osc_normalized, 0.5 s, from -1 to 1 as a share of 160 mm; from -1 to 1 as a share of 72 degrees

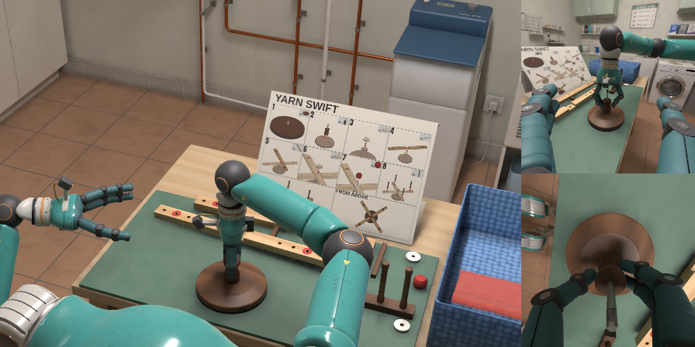R 518 67 78, -1 1 -100, 94 34 -1, 30, tips 0 -24 145, 12 23 147, -12 23 147. L 429 267 231, 43 -90 -7, -90 -43 0, 126, tips 0 75 145, 12 -74 147, -12 -74 147. Base. Camera -694 -413 1225, 78 27 -57, 34 -94 2

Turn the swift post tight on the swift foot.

[0.009, -0.004, 0.005, 0.004, 0.002, 0.474, 0.67, 0.000, 0.035, 0.000, 0.000, -0.020, 0.006, 0.000, -0.012, -0.004, 0.000, 0.000, 0.000, 0.000, 0.000, 0.000, -1.00, 0.000, 0.000, 0.000, 0.000, 0.000, 0.000, 0.000, 0.000, 0.000, 0.000, 0.000, 0.000]
